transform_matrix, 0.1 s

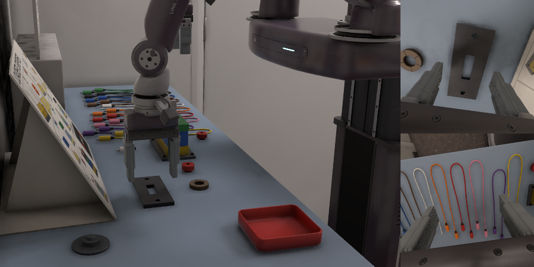R 234 -413 1059, 0 0 -100, 0 100 0, 94. L 444 93 894, 0 1 -100, 100 -5 0, 73. Base. Camera 671 1015 1264, -32 -90 -29, -94 33 1
right matrix: -1.000 0.000 -0.002 0.234 0.000 1.000 0.000 -0.413 0.002 0.000 -1.000 1.059; gripper: 0.094
left matrix: 0.050 0.999 -0.002 0.444 0.999 -0.050 0.008 0.093 0.008 -0.003 -1.000 0.894; gripper: 0.073
base: 0.000 0.000 0.000

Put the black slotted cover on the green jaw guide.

right matrix: -1.000 0.000 -0.001 0.234 0.000 1.000 0.000 -0.413 0.001 0.000 -1.000 1.059
left matrix: 0.048 0.999 -0.001 0.445 0.999 -0.048 0.007 0.094 0.007 -0.001 -1.000 0.878
